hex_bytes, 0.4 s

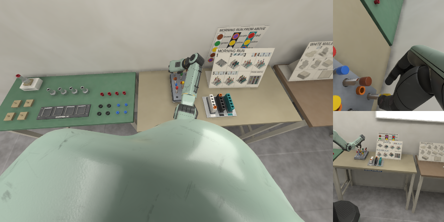R 68 724 686, 7 87 49, -99 0 14, 14, tips 20 33 149, 21 80 150, 8 52 89, -13 48 80. Base. Camera 853, 0 90 43, 100 0 0

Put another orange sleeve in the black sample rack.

9577F7A4D800800800E06800800800800800800800800800800800800800800800
